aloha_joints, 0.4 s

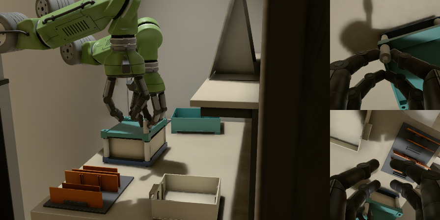R joints 2 -17 75 50 127 139 -79, 496 -213 213, 0 0 -100, -92 -40 0, 14, tips 18 -15 147, 18 15 147, -18 15 146, -18 -15 147. L joints -26 15 13 79 129 136 133, 492 -4 132, 0 0 -100, -93 37 0, 9, tips 19 12 145, 18 -13 145, -18 -4 146, -18 5 146. Torso joints 818. Base. Camera 795 -1053 447, -23 94 -25, 97 23 -2
[-0.457, 0.263, 0.225, 1.377, 2.251, 2.372, 2.327, 0.07, 0.019, 0.012, 0.145, 0.018, -0.013, 0.145, -0.018, -0.004, 0.146, -0.018, 0.005, 0.146, 0.036, -0.294, 1.305, 0.878, 2.217, 2.419, -1.372, 0.11, 0.018, -0.015, 0.147, 0.018, 0.015, 0.147, -0.018, 0.015, 0.146, -0.018, -0.015, 0.147, 0.818, 0.000, 0.000, 0.000]

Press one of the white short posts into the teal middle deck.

[-0.458, 0.268, 0.217, 1.372, 2.261, 2.357, 2.339, 0.00, 0.019, -0.009, 0.134, 0.018, 0.019, 0.127, -0.018, 0.029, 0.123, -0.018, -0.028, 0.124, 0.036, -0.294, 1.305, 0.878, 2.217, 2.419, -1.371, 0.12, 0.018, -0.015, 0.147, 0.018, 0.016, 0.147, -0.018, 0.015, 0.147, -0.018, -0.016, 0.147, 0.818, 0.000, 0.000, 0.000]
